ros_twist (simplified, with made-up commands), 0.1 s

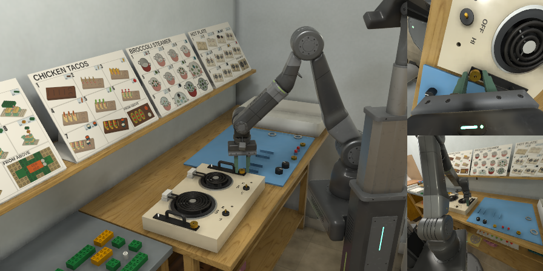R 189 396 82, 0 0 -100, 4 100 0, 33. Base. Camera -1192 588 830, 92 -3 -39, -4 -100 -3

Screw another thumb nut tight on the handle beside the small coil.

twist: {linear: {x: 0.003, y: 0.000, z: 0.002}, angular: {x: 0.04, y: 0.00, z: 2.08}}
gripper: {position: 0.033}
cmd_vel: {linear: {x: 0.000, y: 0.000}, angular: {z: 0.00}}
